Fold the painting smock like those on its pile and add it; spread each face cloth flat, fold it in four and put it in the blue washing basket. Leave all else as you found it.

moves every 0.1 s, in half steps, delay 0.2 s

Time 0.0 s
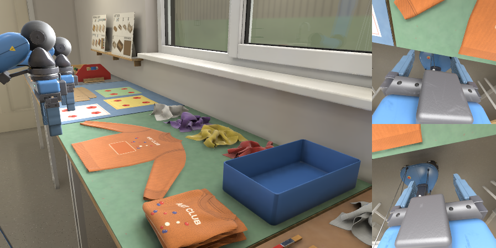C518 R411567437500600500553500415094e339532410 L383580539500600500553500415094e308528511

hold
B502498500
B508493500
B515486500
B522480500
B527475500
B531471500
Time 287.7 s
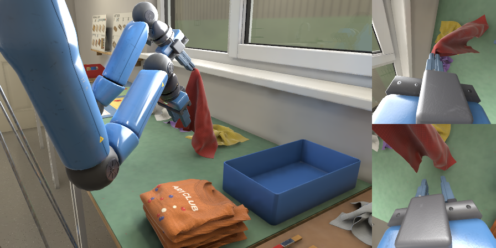C518 R496575478526580554574520435034e453565381 L505536506560571537440571463002e426559466

R479516529509516520500
R480516527507514517500
R482514526506512513500
R484514524505508509500
R486514522503504507500
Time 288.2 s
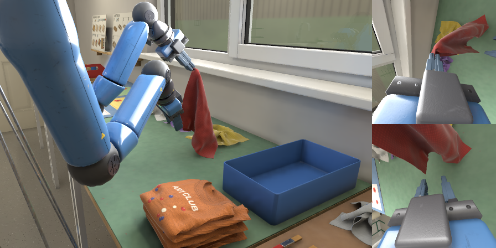C518 R491579485520580556558537427037e453565384 L505536506560571537440571463002e426559466

R488512523
R492512523
R499512522
R503510519
R510508514
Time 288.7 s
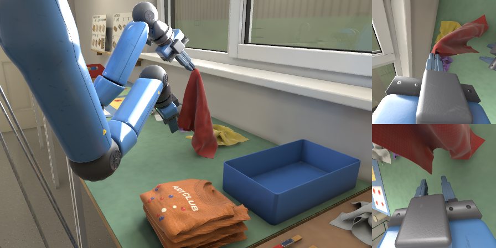C518 R487584493518580557553541426037e453564387 L505536506560571537440571463002e426559466

R515508510500502500500
R519506511
R519506511500500500500
R519506511
R517504511
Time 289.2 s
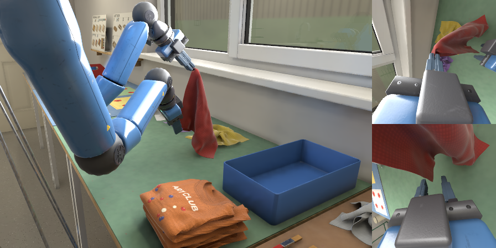C518 R491586497519580557552541425037e454562390 L505536506560571537440571463002e426559466

R513504508
R509502505
hold
hold
hold
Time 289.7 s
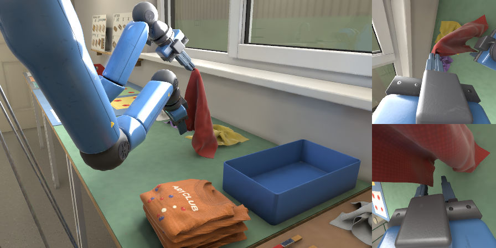C518 R495587499518580557552541425037e456561393 L505536506560571537440571463002e426559466

hold
hold
hold
hold
R500500500500500500482
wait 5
R500498500500500500481
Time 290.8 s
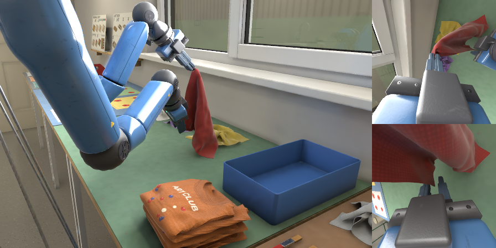C518 R495588499518580557552541425019e456561393 L505536506560571537440571463002e426559466

hold
hold
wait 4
R501498496500498498500
R503498492499496496500
R508496487497494493500
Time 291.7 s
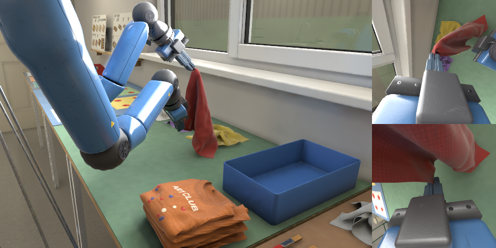C518 R495587499518580557552541425005e457561393 L505536506560571537440571463002e426559466

R513492482493492491500
R518490476492490487500 L498498502500498498500
R520490475492488485500
R521490471493486483500
R521488469491486482500 L500500502
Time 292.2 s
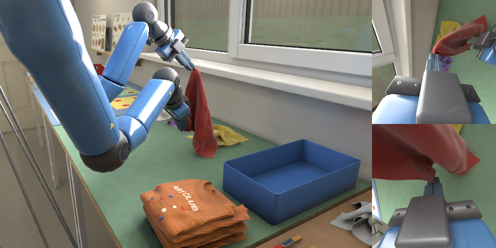C518 R497586496520581556559536427005e457561391 L505536506560571537440571463002e425559466

R523486469489486480500
R523484471489484480500
R521486471489484482500 L498498502
R522486473491484482500
R522484475489484480500 L498500502
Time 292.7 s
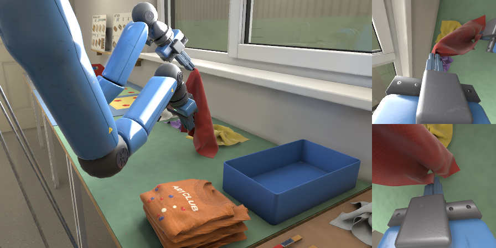C518 R504582487528581551574516435005e457563388 L504536506560570538440571462002e425559466

R520480477489484480500 L498500502
R520478477487482480500 L497498504
R522476477487482478500 L497498504
R524474477487480478500
R524474477485480478500 L498500502
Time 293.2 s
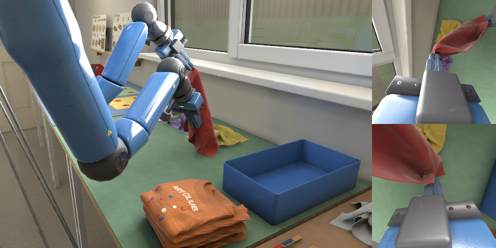C518 R510577480535581548585495448005e457563386 L504536507560570538440571463002e425559466

R524470477486480476500 L497500504
R524468477484478475500 L497500504
R521468479483478477500 L497500504
R521468483485480479500 L497498504
R519468485485480479500 L497498504
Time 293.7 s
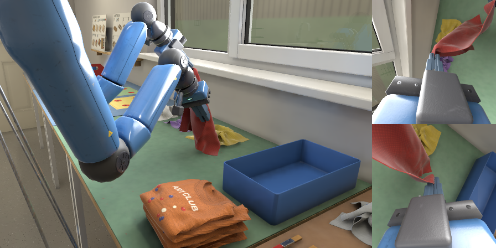C518 R516570473543578545589469468005e458563386 L503536508560570538440571462002e425559466

R518468487483482479500 L498500502
R518464487483482481500 L498500502
R516460488483482481500 L498498502
R516456490483480481500 L497498504
R515452492483478481500 L497500504
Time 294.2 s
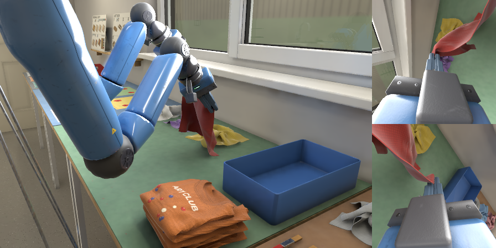C518 R521561469550576541585448492005e460562388 L503536509560570538440571462002e424559467

R518450491481480481500 L498500502
R518448491481480481500 L498500502
R515448494482480483500
R513452494482482483500 L498500502
R511458494486486486500
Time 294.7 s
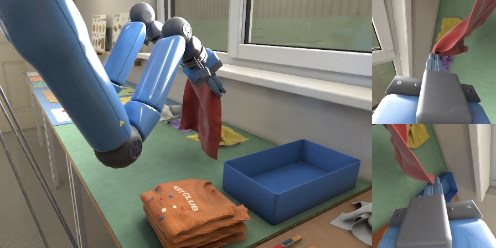C518 R526547466556573539573435518005e464559393 L502536510560570538440571463002e424559467

R509466495490488488500 L498498502
R507474497491492491500
R504484499495494495500
R502492500
hold
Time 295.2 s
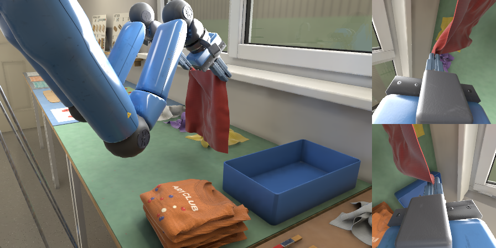C518 R529537465560571537561429536005e467556398 L502536510560570538440571463002e424559467

hold
hold
hold
hold
R500500500498500500500 L500500500
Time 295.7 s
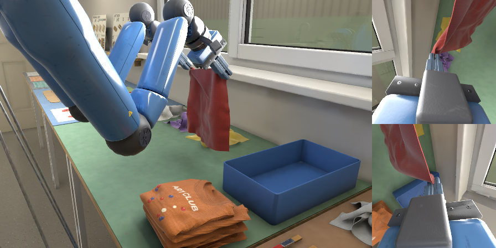C518 R529536465560571538560429537005e468555399 L502536510560570538440571462002e424559467

hold
hold
hold
hold
hold
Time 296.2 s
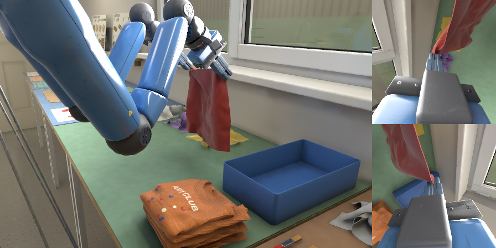C518 R529536465560571537560430538005e468555399 L502536510560570538440571462002e424559467

hold
hold
hold
hold
hold
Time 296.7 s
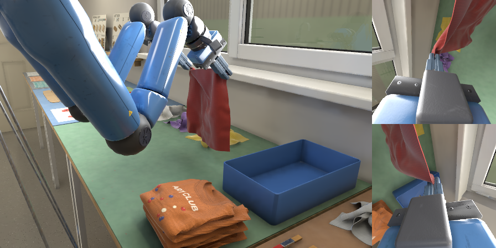C518 R529536465560571537560430538005e468555399 L502536510560570538440571462002e424559467

R498502498 L498502500
R497504495 L496504499
R497508493 L492508499500502500500
R495514491 L490514498
R493516491 L490516498
R491518493 L488518496
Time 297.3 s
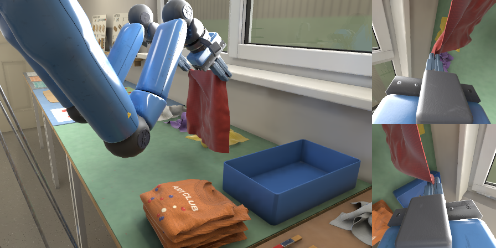C518 R529538464560571537560430538005e467556398 L501538510560571537440571463002e423560467

R487520492 L485522492
R483526489 L483526489
R480530487 L480528487
R474534484 L474534484
R470538481 L470538481
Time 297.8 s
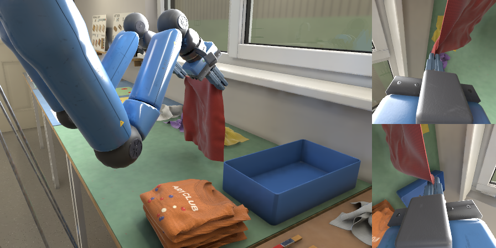C518 R526544462560571537560430538005e463559393 L497544508560571537440571463002e416563464

R467542479 L467542481
R465542478 L467542481
R465544478 L465544478
R467544479 L465544478
R465544478 L465544478
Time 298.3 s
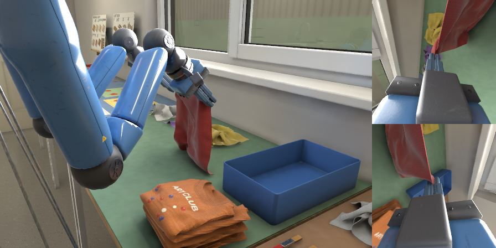C518 R517555456560571537560430538005e455565382 L488555503561570537440571463002e402568456

R465544478 L465544478
R465544478 L465544478500500502500
R463546476 L463544478
R463548476498500502500 L463546476500500502500
R461548476 L461548476500500502500
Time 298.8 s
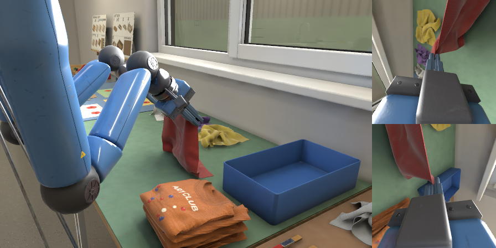C518 R507568450560571537560430538005e447568368 L479568497560571537439570463002e384569448

R459548476497500504500 L459550476498500502500
R459548476 L459548476497500504500
R461546476499500504500 L461546476
R461544476497500504500 L461544476497500504500
R463542476497500504500 L461542476497500504500
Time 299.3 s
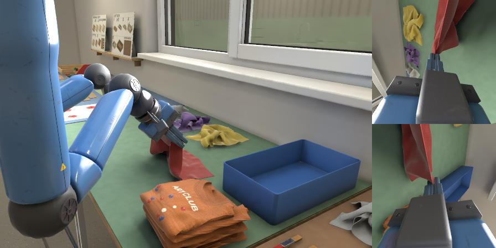C518 R496581444559573536562431539005e442569353 L468581490558573536438568462002e366566440

R463542476497500504500 L463542476497500504500
R461540476497500506500 L463540476497500504500
R461538476497500506500 L461538476497500506500
R461538476497500506500 L461538476497500506500
R461538476497500508500 L461538478497500506500
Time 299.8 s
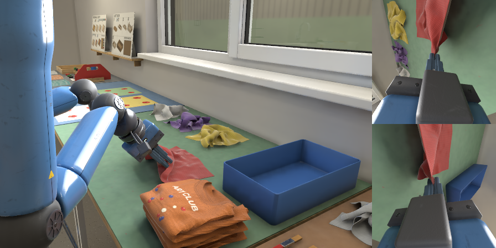C518 R486593437556576534565435540005e440568342 L457593483556576534436565460002e352561436

R465534478495500507500 L463534478495500507500
R469528481495500507500 L469528481495500507500
R470524481497500508500 L472524484497500508500
R474520484497498508500 L474520484497500508500
R478516486495498505500 L478516485495500507500
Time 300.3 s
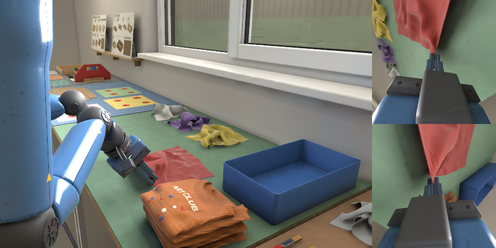C518 R476602431551580531568440542005e441566334 L447602478551580531432560458002e342556434

R483512489495500505500 L481512489495500505500
R487508492497500506500 L487508492497500504500
hold
R498500500 L498502500
R500500500
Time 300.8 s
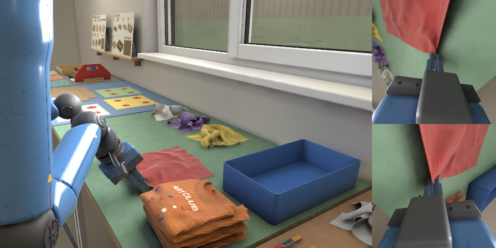C518 R471606428546584529571445544005e443565332 L442606474547584529429555456002e338554435

hold
L500498500
R500500500500502500510 L500498500500500502510
R500498500498502502507 L500500500497500504500
R498498498497500506518 L498500498497500504521
R497498495495500509500 L496498497495500507500
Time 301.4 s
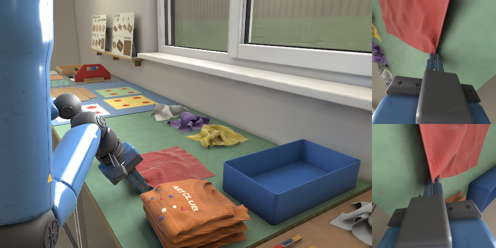C518 R471606428547584528571446544005e443565332 L442606474546584529428554456002e338554435

R497498495494500511529 L494496497492500511519
R495496495494500511500 L495496495492500511500
R493496493495500509513 L491498493494500511500
R490496488495500507500 L489496494495500509500
R486496486495500505500 L485494494495500505500
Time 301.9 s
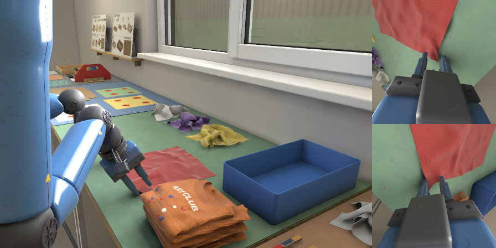C518 R470605427539589524576454546034e441566334 L441605473540589524425546453034e342556434

R486494486495500505500 L483492493497500506500
R488490488497500508500 L483490495497500508503
R493484491495500509500 L490484500495500509500
R501478494492500511500 L495480505492500511500
R502472498492500513500 L497474508492500513500
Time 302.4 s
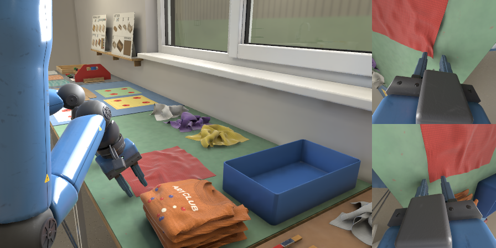C518 R467604424534592521578460548035e441566333 L437604472534592521422540452034e342556434

R502470498492500515500 L497470508492500515500
R502474498492500511500 L495474507492500513500
R500482498495500507500 L495482505495500507500
R500490498497500504500 L498490502497500504500
R500498498
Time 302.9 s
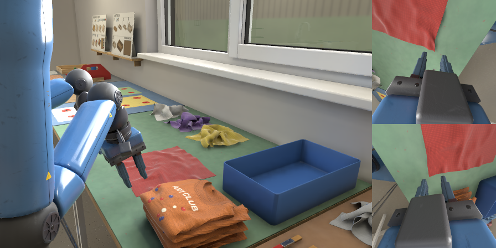C518 R467597422523596514582474551035e440568340 L435596474522597513418526449037e353561433

hold
hold
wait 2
R505500505500502502500 L508500503500500502500
R513500510 L519502507500502502497
R524502516497502504500 L532504513500502502500
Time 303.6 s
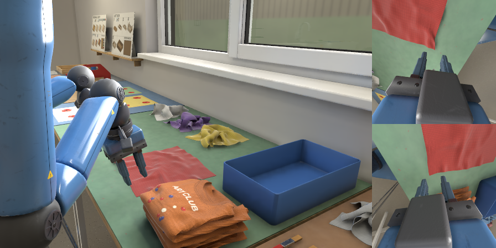C518 R467595422521597513582475551035e440568342 L435595474521597512417524449037e354562434

R535504522497504506500 L542504517497504504500
R540506526497506506500 L552506520497506506500
R544508529495506505497 L557508523497504508500
R546508529495504507500 L557506523497504508500
R544506529497504508500 L555506523495504507500
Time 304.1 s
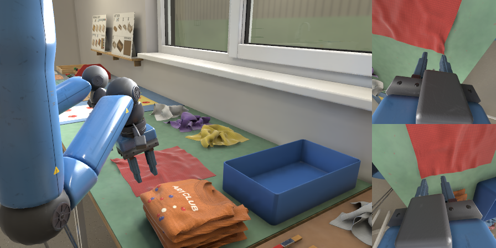C518 R474596427517598510585480548035e441569351 L445596478518598510415520451034e366566440

R539506524497504508500 L550508520495504507500
R533508521497502506500 L542510517497502506500
R526510518497500506500 L532510513497502506500
R522512514495500507500 L526512512497500508500
R521516511495500507500 L524514512497500508500
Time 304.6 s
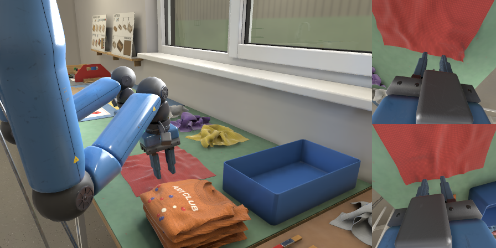C518 R486599434511599506588488546032e446569364 L459599483511599506412512454034e385569448

R519518511497500508500 L523516510497500508500
R515516508497500508500 L517516507495500507500
R509514507497500506500 L512516504497500506500
R503516505497500504500 L506516503497500504500
R502516500497500504500 L502516502497500504500
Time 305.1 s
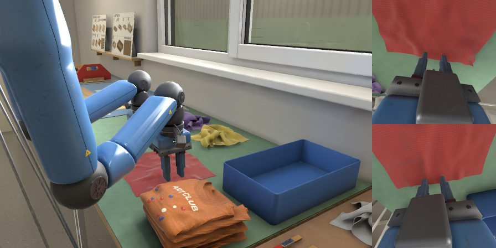C518 R491603438503600502588497546032e451568371 L466603486503600502412504454034e395569453

R500512500 L502512500
R500508500500500502500 L502510500500500502500
R500504500
R500502500
hold
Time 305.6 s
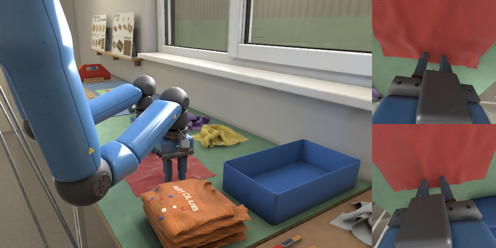C518 R492607438500600500589500547032e452568372 L467607487500600500411500453034e397568454

hold
hold
R500502500 L500502500
L500504500
R500502500 L498504500
R500502500500500500493 L498504500500500500492
